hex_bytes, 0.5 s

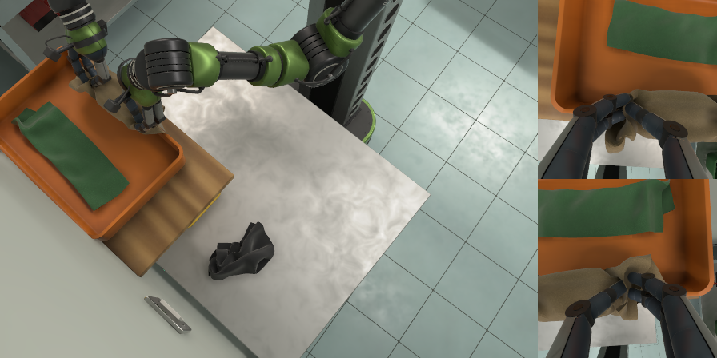R -380 902 492, -21 95 -24, -75 0 66, 0, tips 0 -8 144, 12 9 147, -12 6 145. L -268 902 395, -21 95 -24, -75 0 66, 0, tips 0 5 143, 12 -5 147, -12 -7 144. Base. Camera 2141, 0 96 28, 100 0 0

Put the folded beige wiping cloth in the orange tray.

8248058308137D7806FFF80080080080080080080080080082280682D7EA7DA7F9FFF800800800800800800800800800804800800
